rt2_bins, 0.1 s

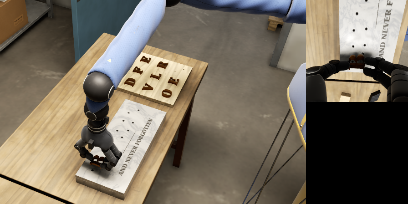R 839 63 69, 0 0 -100, -94 35 0, 34, tips 0 -30 159, 15 27 160, -15 28 161. Base. Camera 715 916 1182, -4 -73 -69, -100 -2 8

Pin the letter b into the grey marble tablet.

0 127 129 126 128 128 127 222 128 128 128 128 128 128 128 128 128 128 128 128
